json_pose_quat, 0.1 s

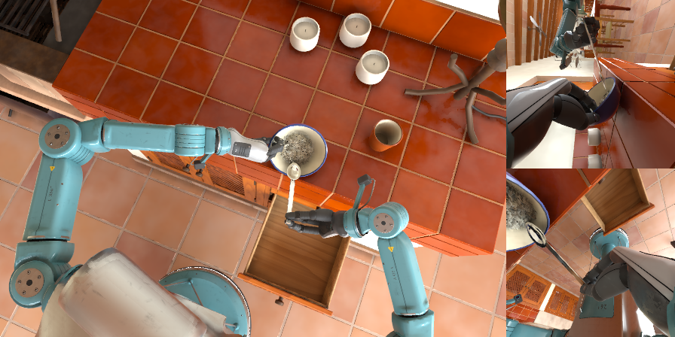R 445 -190 968, -22 97 -4, -23 -9 -97, 0, tips 15 37 124, 20 51 126, 5 49 125. L 611 -77 955, 67 -30 -67, 17 95 -26, 0, tips 16 -42 123, 23 -55 124, 5 -57 125. Camera 305 -156 1857, 24 10 -97, 37 -93 -1
{"right": {"position": [0.445, -0.190, 0.968], "rotation": [0.675, -0.720, 0.006, 0.161], "gripper": 0.000, "thumb": [0.015, 0.037, 0.124], "index": [0.020, 0.051, 0.126], "middle": [0.005, 0.049, 0.125]}, "left": {"position": [0.611, -0.077, 0.955], "rotation": [0.375, 0.032, 0.914, -0.154], "gripper": 0.000, "thumb": [0.016, -0.042, 0.123], "index": [0.023, -0.055, 0.124], "middle": [0.005, -0.057, 0.125]}}

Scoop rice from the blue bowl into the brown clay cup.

{"right": {"position": [0.451, -0.189, 0.951], "rotation": [0.674, -0.722, 0.000, 0.154], "thumb": [0.014, 0.054, 0.117], "index": [0.020, 0.039, 0.121], "middle": [0.005, 0.044, 0.123]}, "left": {"position": [0.610, -0.078, 0.955], "thumb": [0.022, -0.071, 0.108], "index": [0.019, -0.036, 0.114], "middle": [0.005, -0.045, 0.119]}}
